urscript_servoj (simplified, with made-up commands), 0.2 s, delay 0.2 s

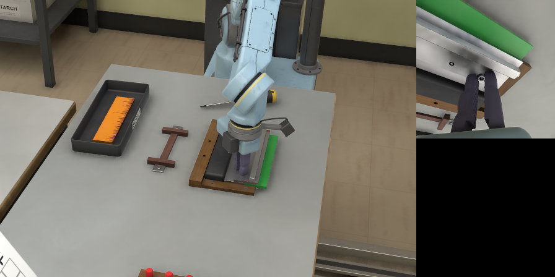R joints -17 43 -13 75 -11 74 30, 658 106 31, 1 0 -100, 74 67 1, 9. Torso joints 412. Camera 1795 258 903, -80 -16 -57, -21 98 3
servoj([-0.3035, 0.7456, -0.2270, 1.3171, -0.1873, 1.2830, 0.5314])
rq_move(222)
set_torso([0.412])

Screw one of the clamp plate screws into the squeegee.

servoj([-0.4180, 0.7786, -0.4528, 1.3106, -0.0281, 1.3305, 1.2404])
rq_move(225)
